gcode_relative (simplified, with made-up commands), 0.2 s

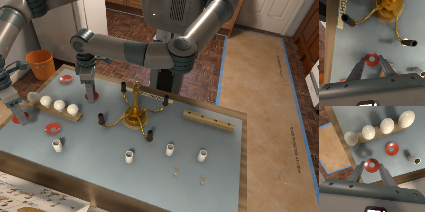R 749 -385 76, -1 1 -100, 44 90 1, 57. L 543 -200 77, 2 -1 -100, 90 43 1, 56. Base. Camera 1111 212 757, -67 -13 -73, -30 95 10

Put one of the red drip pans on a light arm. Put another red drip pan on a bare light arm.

T1 G91 G1 X-19.0 Y41.9 Z22.6 A0.7 B0.0 C12.1 S50.6
T2 G91 G1 X-39.3 Y25.1 Z24.4 A-0.1 B-0.7 C-9.2 S50.4
